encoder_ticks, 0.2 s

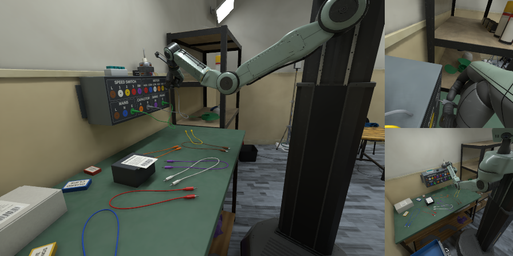R joints 76 54 70 -37 -96 87, 156 -785 1110, 12 -46 -88, -97 -24 -2, 0, tips 23 41 129, 25 66 131, 8 54 76, -14 52 67. Torso joints 636. Base. Camera 868 90 1173, -69 -67 -28, -69 73 -3
2908,2664,2845,1629,961,3041,0,23,41,129,25,66,131,8,54,76,-14,52,67,636,0,0,2048

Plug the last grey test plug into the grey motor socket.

2909,2667,2843,1630,961,3041,0,25,57,121,28,52,122,8,54,76,-14,51,68,636,0,0,2048
